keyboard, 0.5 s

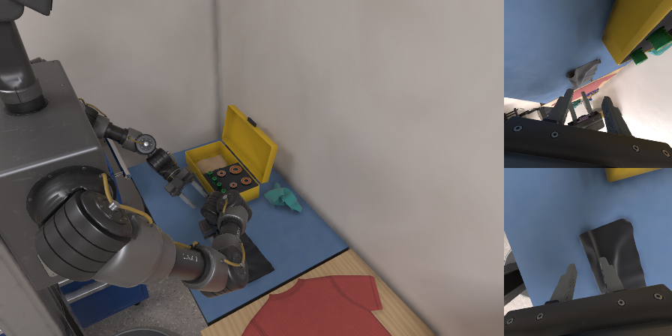R -89 1002 808, -2 97 26, 88 -10 47, 40. L -169 972 951, 72 47 -50, 68 -62 39, 49. Base. Camera 1072, 2 65 76, 100 -3 0

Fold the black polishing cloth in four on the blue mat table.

R> a14 f13 w22 i2 q2 l16
